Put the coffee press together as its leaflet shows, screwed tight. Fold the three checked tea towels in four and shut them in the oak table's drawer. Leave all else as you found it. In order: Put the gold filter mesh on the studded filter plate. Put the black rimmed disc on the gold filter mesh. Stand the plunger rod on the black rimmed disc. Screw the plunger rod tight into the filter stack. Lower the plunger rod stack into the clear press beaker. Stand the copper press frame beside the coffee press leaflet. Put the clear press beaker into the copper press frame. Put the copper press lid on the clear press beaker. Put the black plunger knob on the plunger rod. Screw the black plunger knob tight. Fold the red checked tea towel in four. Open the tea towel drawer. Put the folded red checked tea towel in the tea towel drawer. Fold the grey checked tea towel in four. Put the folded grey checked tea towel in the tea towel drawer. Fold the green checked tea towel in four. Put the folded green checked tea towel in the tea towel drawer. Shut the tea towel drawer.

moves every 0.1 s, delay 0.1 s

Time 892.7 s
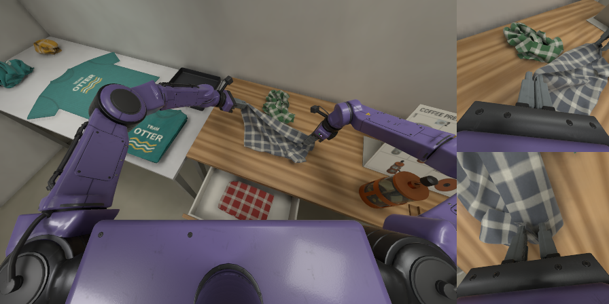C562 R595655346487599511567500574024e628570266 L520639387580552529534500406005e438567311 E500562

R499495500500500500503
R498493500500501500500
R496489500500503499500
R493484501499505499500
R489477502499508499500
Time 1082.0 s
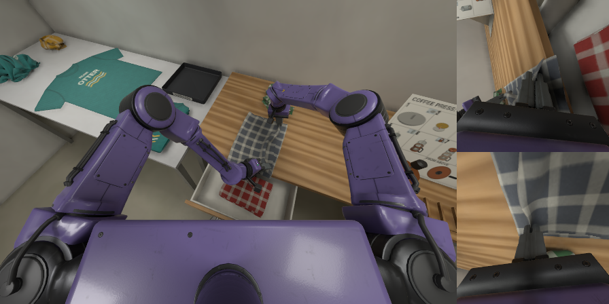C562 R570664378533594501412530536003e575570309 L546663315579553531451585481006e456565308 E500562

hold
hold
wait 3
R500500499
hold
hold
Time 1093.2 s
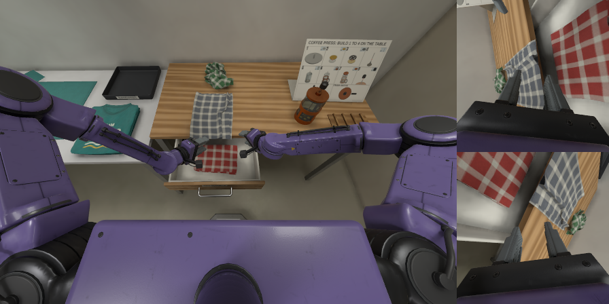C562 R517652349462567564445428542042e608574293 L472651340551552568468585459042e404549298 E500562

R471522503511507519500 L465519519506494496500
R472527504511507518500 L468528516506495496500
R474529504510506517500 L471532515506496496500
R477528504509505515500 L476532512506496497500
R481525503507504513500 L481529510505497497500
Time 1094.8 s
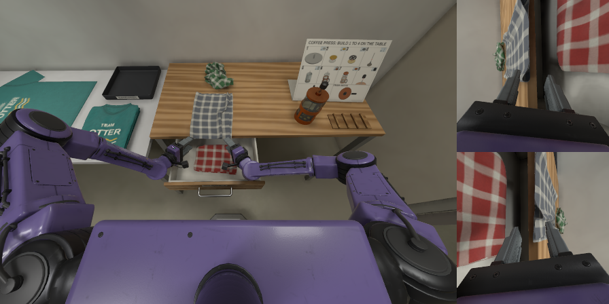C562 R498668351452531582484405527045e595608291 L452668352546538580481593468045e395570296 E500562

R501503516 L506503515
R501503519e496501502 L506503518
R501504519 L506504518
R500503515 L505503516
R500502512 L504502512
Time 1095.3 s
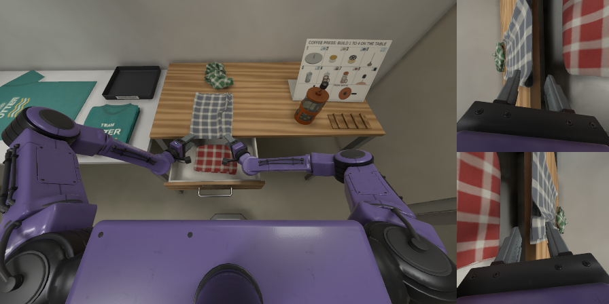C562 R498669358453531582485405527045e593608292 L454669358546537580481593468045e398571299 E500562

hold
R501502502500500500486 L500501501500499500486
R501501498 L499501498
R502501497500500500480 L499501497500500500489
R502500497 L498500497
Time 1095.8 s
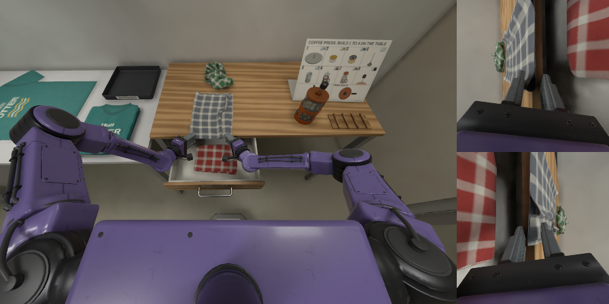C562 R499669361453531582485405527031e592608293 L455669361546538581481593467031e400572300 E500562

R501500498500500500490 L498499497500500500490
R501499498
R501498499 L499498498
R501498499
hold
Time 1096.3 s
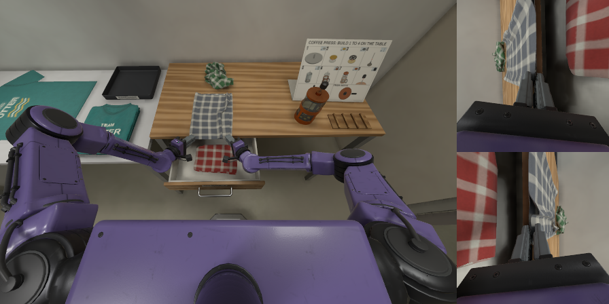C562 R499668360453531582484405527010e593607293 L454669360546538581481593467009e399571299 E500562

hold
R500501500500500500490 L500501500500500500495
L500501500500500500495
hold
hold
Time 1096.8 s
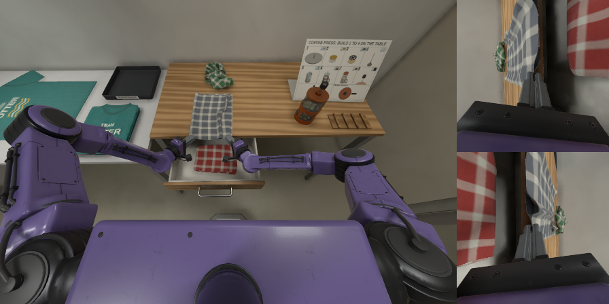C562 R499668360453531582485405527003e593607293 L454668359546537581481593468002e399571299 E500562

hold
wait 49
R500500500498500501500 L500499500498500499500
R500497500496501502500 L500497500497500498500
R500493499492501503500 L499492500494499496500
R500488498489502505500 L500488499491498494500
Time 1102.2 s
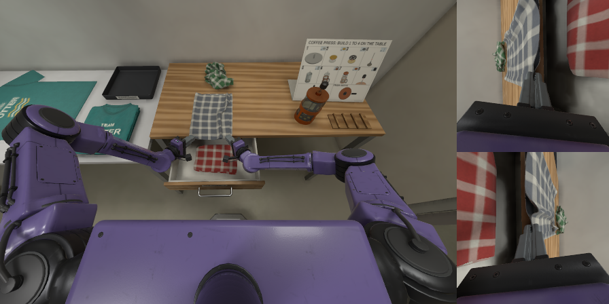C562 R499667360452532582486405528003e594607293 L454667359546538580483592466002e398570299 E500562

R500482498484502507500 L500481499487497491500
R500477497481502509500 L500477497485497489500
R501473498480502508500 L500473498483497489500
R500471497480502507500 L500471498483498491500
R500468498482501504500 L501468499483498494500
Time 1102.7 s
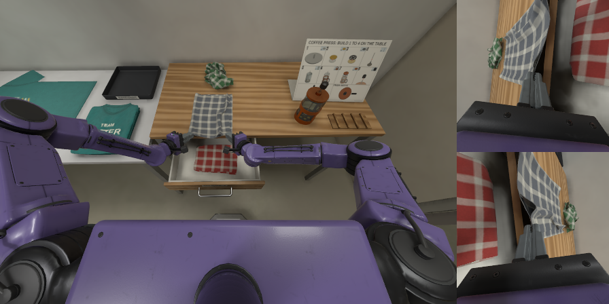C562 R499659359451545575496413549003e598597295 L454659358548546574495586449002e394560295 E500562

R499466499483501502500 L501467499485499497500
R500466499484500500500e503457508 L501466499485500499500
R501466499485500500500 L501466499486500500500
R501466500485500500500 L501465500485500500500
R501465500485500500500 L501466500486500500500
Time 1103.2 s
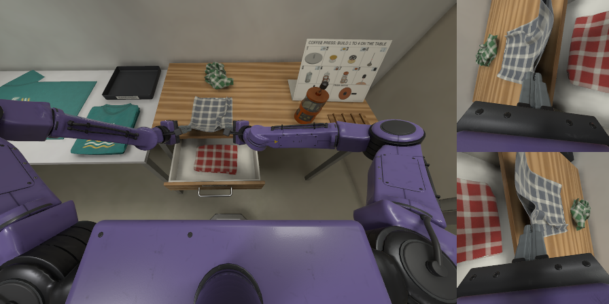C562 R499645358450560562500428569003e600580299 L454645358550560563501572431002e391545287 E500562

R501466500485500500500 L501465500486500500500
R500466499485500500500 L500466499486500500500
R500466499485500499500 L500465499485501500500
R500465499486500500500 L500465498486501500500
R500463498487500500500 L501463499488501500500
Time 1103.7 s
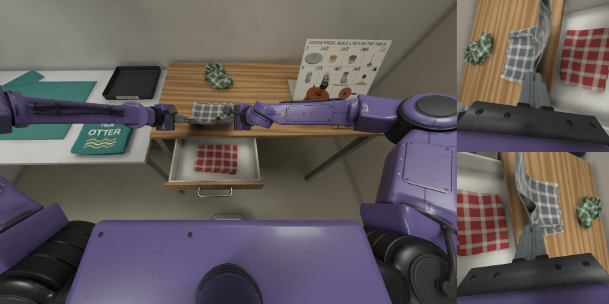C562 R500630358450572548500444583003e599562299 L454630358550572549501556417002e388537278 E500562

R500462497490500500500e501483495 L501462498490500500500e498489487
R500458497492500500500 L501458499492500500500e499488487
R501455497494500500500 L501455498494500500500e500487486
R501453498494500500500 L501453498495500500500e502486486
R501453499494500500500 L502453498495500500500e503487488
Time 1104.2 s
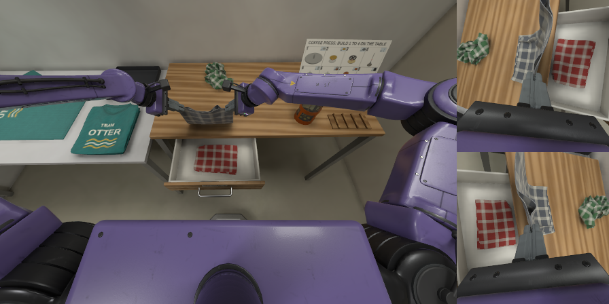C562 R500612357450578537500457590003e599553297 L454612357550578537501543410002e387533272 E500562

R501455499494500500500 L502455498495500500500
R501458499495500500500 L502458499495500500500
R502464498495500500500 L502464499495501500500
R502469498495500500500 L503470498494501500500
R502479497494500500500 L503479497494500500500
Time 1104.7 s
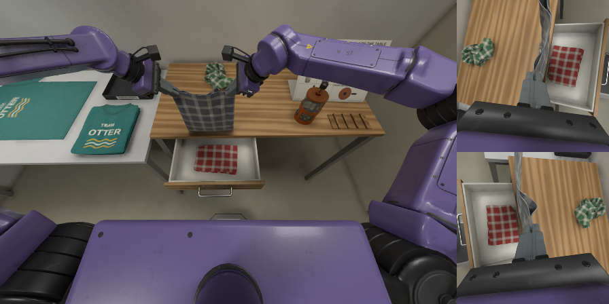C562 R500593357450581531500464593003e599546295 L455593357550580532501537407002e389527268 E500562

R503487495494500500500 L504487495494500500500
R505495485494500500500 L504495486495500500500
R506499474495500500500 L506500474495500500500e496498488
R507502463495500500500 L507502463495500500500e492498480
R507503457495500500500 L507502457495500500500e491498477
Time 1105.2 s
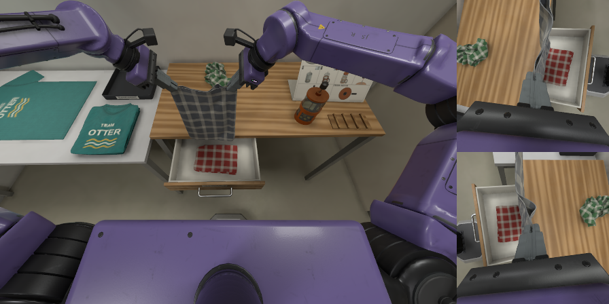C562 R502587352450583525500472596003e600544292 L457587352550583525501529404002e390524265 E500562

R507505458495500500500 L507504458496501500500e491499478
R506508462 L506508462497500500500e488504480
R505513467 L505513467497500500500e483513485
R504517469498499499500 L504518469e479521489
R503522470 L503521470e477527492
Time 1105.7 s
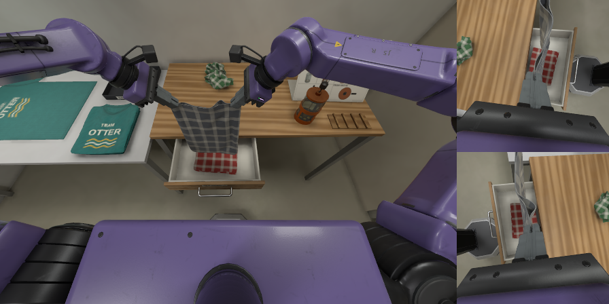C562 R505589336450584521500476597003e607544287 L459589336550584521501524403002e385525256 E500562

R503524472498500500500 L503523471499501500500e477530493
R502525474498500500500 L503525474498501500500e480530496
R502525477 L503525477e483529498
R502523481 L502523482e486526498
R502520485499500500500 L501520485e488524498
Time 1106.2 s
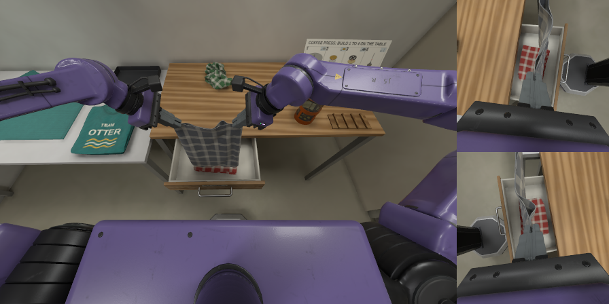C562 R506598324450585519500479598003e612547284 L461598324550584519500522402002e376538254 E500562

R501515489 L500516489e491520499
R500511492 L500511493e493515500
L500506496e497508501
L500503499499499500500e499504501
hold
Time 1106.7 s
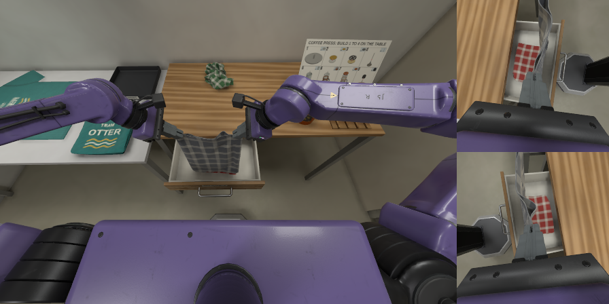C562 R506604319450585518500479598003e613549284 L461604319550584518500521402002e372546253 E500562

hold
hold
hold
hold
hold
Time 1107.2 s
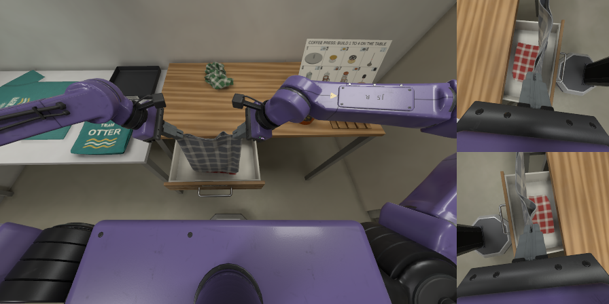C562 R506604319450585518500479598003e613549283 L461604319550585518501520402002e372546253 E500562

hold
hold
hold
hold
hold
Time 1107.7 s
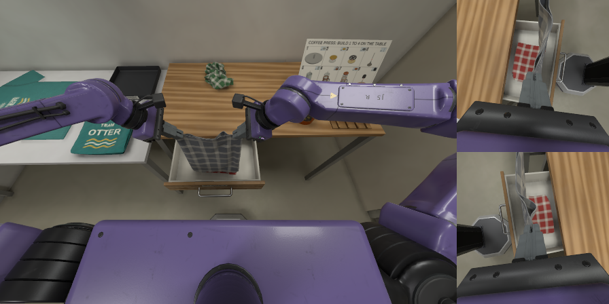C562 R506604319450585518500479598003e613549283 L461604319550585518501520402002e372546253 E500562

hold
hold
hold
hold
hold
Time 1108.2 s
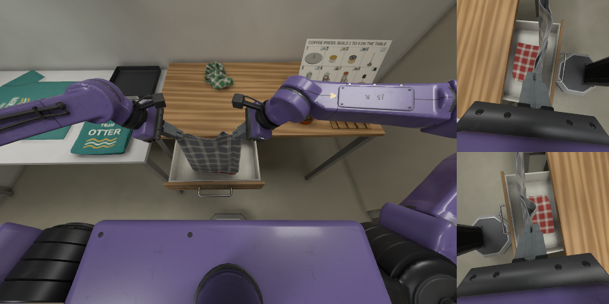C562 R506604319450585518500479598003e613549283 L461604319550585518501520402002e372546253 E500562

hold
hold
hold
R500501502 L500501501
R500502504 L501502504e500502504
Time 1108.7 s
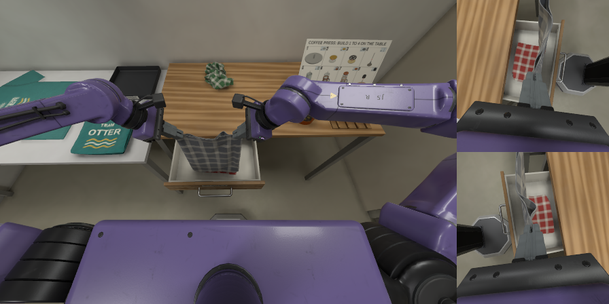C562 R506604319450585518500479598003e613549283 L461604319550585518501520402002e372546253 E500562

R501503508 L501503507e502501508
R501505510 L501505510500501501500e502501511
R501507512 L501507511e503498511
R501511511 L501511511e503497510
R500515509 L501515509
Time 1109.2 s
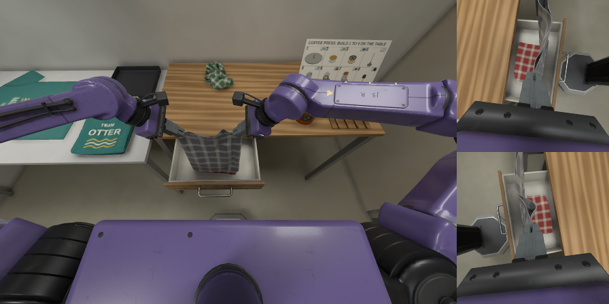C562 R507606323450585518500479598003e613549284 L461606322550585518500520402002e373546256 E500562

R500518507 L500518507
R500519507 L500519508
R500518510 L499518510
R500516514 L500516513
R500514517 L500514516
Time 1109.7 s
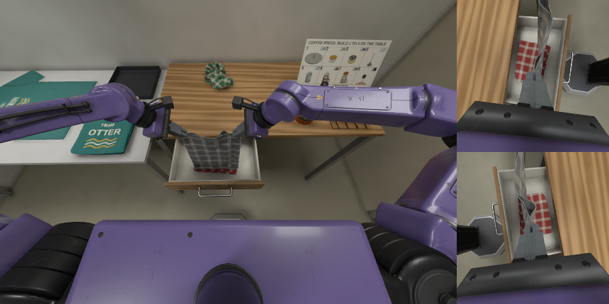C562 R507613327450585518500479598003e611552287 L461613326550585517500520402002e375545261 E500562

R500512519 L500513519
R501512520 L500512520
R500513520 L500512521
R500515520 L500514521
R500517520 L499517520
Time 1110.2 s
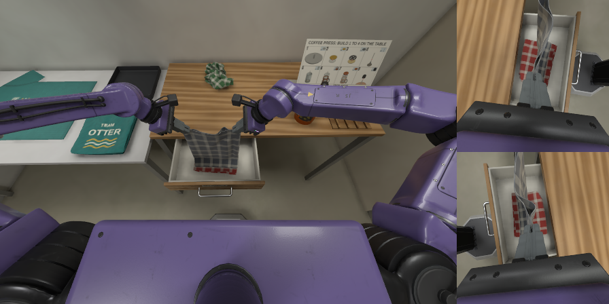C562 R506618335450585518500480598003e609554290 L461618335550585517500520402002e378544268 E500562

R500519520 L499519520
R500521519 L499521519
R500522519 L500522519
R500522519 L500523518
R501523518 L500523518
